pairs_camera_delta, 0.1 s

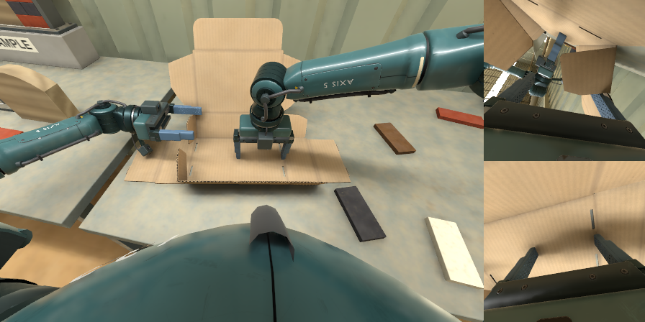R 51 -19 519, 0 56 83, 100 1 -1, 109. L -121 -98 485, 100 3 4, -1 -66 75, 110. Base. Head 6 51. Camera 1257, 0 -63 -78

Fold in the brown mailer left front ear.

R: position x=+1 y=+5 z=+5 rotation rx=-0.3 ry=-0.1 rz=-0.1 grip=+1 | L: position x=+2 y=+17 z=-8 rotation rx=-0.4 ry=-0.1 rz=+0.7 grip=-1 | base forward=+0 left=+0 turn_left=+0.0 | head pan=+0.0 tilt=-0.1
